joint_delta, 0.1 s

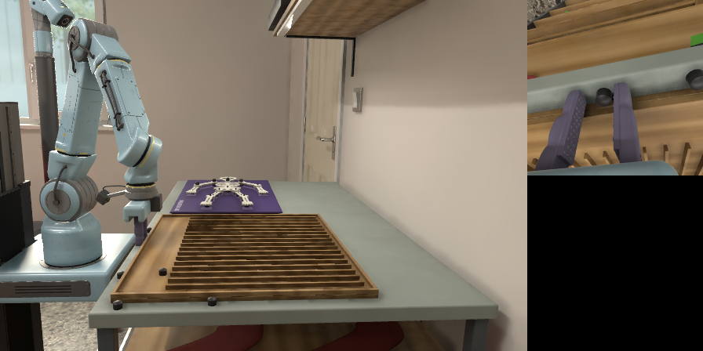R joints 8 10 -36 138 -1 40 -62, 294 -201 874, 0 0 -100, 0 100 0, 28. Torso joints 404. Base. Camera 495 -1087 1173, 8 98 -18, 100 -7 2

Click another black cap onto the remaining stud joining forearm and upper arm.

R501500501500500500495472
